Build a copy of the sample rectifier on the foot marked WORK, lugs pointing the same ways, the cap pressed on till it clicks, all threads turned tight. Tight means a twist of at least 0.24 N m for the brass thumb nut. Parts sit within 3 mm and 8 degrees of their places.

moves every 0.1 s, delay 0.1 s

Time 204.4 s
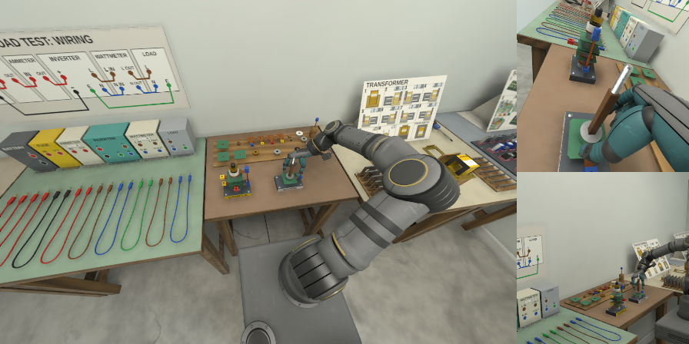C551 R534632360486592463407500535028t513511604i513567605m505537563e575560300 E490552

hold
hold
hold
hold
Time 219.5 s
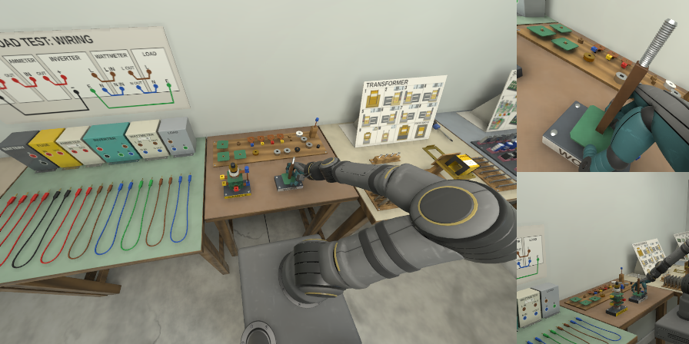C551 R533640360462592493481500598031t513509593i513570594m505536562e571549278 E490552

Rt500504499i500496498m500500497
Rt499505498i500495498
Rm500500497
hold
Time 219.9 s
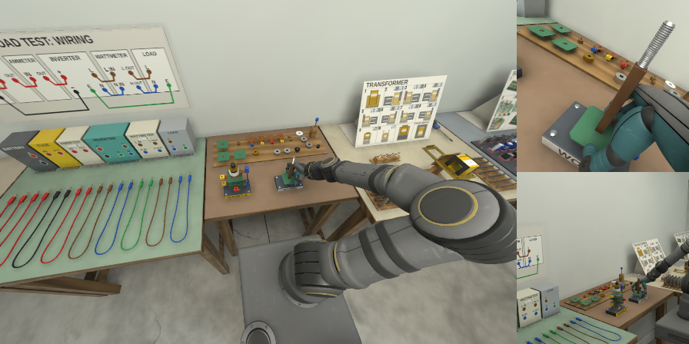C551 R533640360462592493481500598031t513509593i513569594m505536559e571549278 E490552

Rt500506499i501495499m500500497
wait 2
R500500501m500500498
R500498501
R500496501
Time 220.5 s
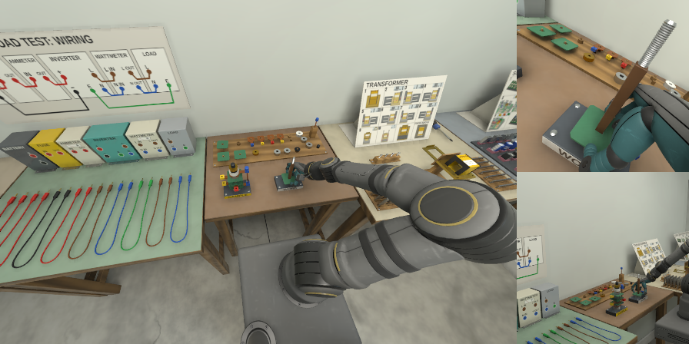C551 R533640360462592493481500598031t513509593i513570594m505536555e570549278 E490552

Rm500501498
hold
hold
hold
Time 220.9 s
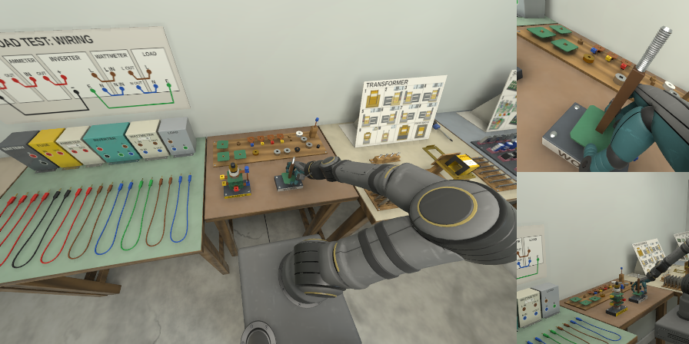C551 R533639360462592493481500598032t513509593i513570594m505537553e570549277 E490552

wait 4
R500494501
R500488501
R500483501
R501481501
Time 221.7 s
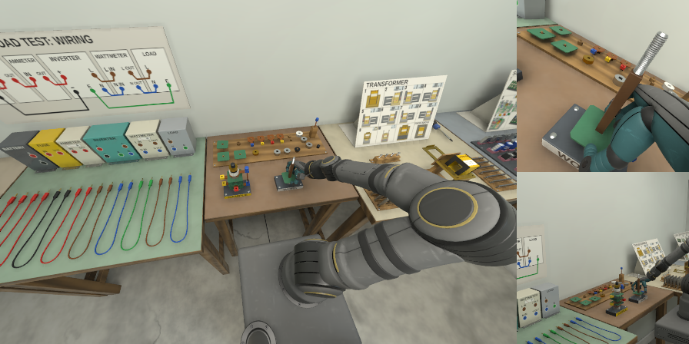C551 R533637360462592493481500598032t513509593i513570594m505537553e568547276 E490552

R501481501
R500480501
R500480501
R500479501
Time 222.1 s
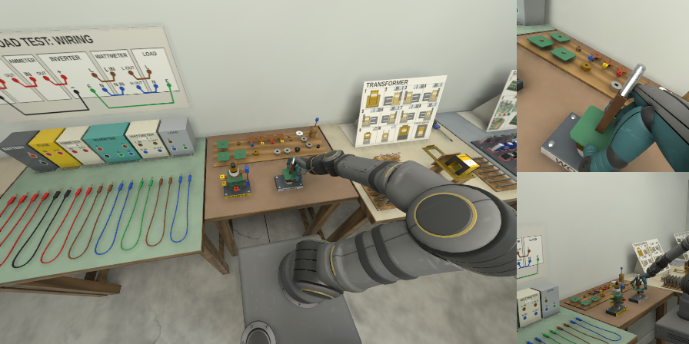C551 R533630360462592493481500598032t514509593i514569594m505537553e564545273 E490552

R500480501
R500480501
R501480501
R501479501
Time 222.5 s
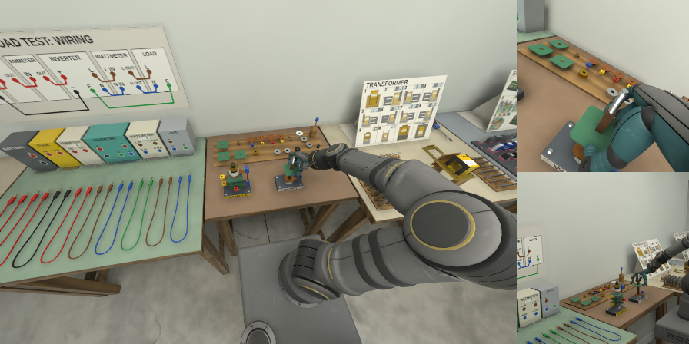C551 R533624360462592493481500598032t513509593i513569594m505537553e560544269 E490552

R500479501
R500479501
R500479500
R500476500
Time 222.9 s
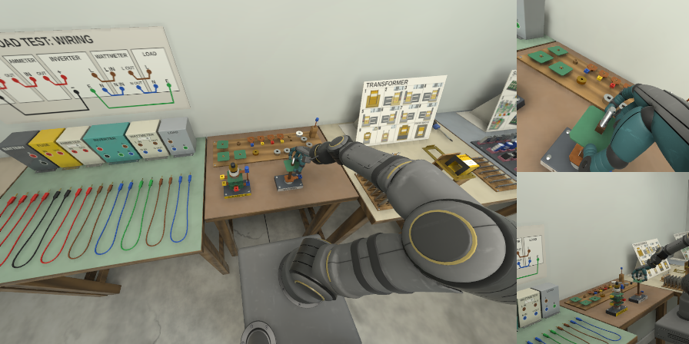C551 R533617360462592493481500598032t513509593i514569594m505537553e558543266 E490552

R500471501
R498468503
R487473517e495497509
R475482531
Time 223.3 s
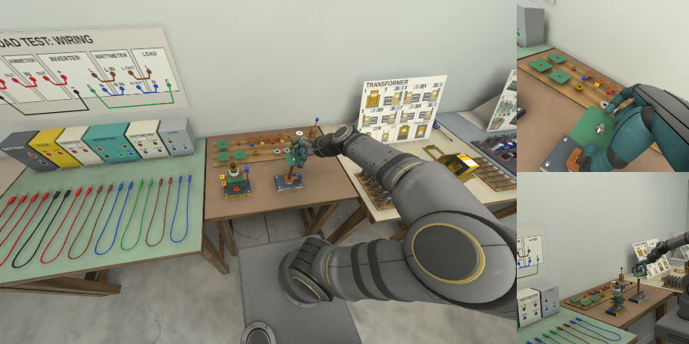C551 R533608360462592493481500598032t513509593i514569594m505537553e557543264 E490552

R470494537
R472501533
R477505527
R480506524500501501500
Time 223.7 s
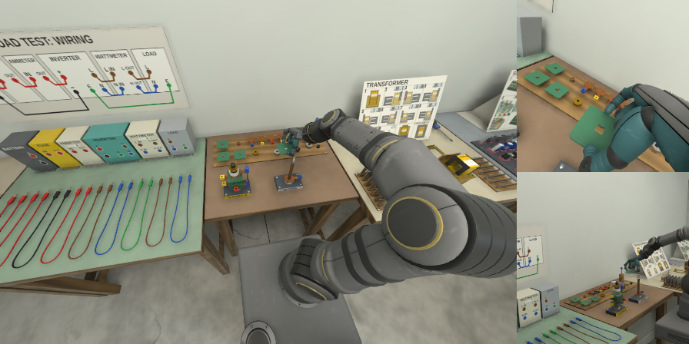C551 R524605371462592492481500598032t513509593i514569594m505537553e550541275 E490552

R480506524e481499525
R479506525e500504525
R477508525501500500500e516508527
R476511526
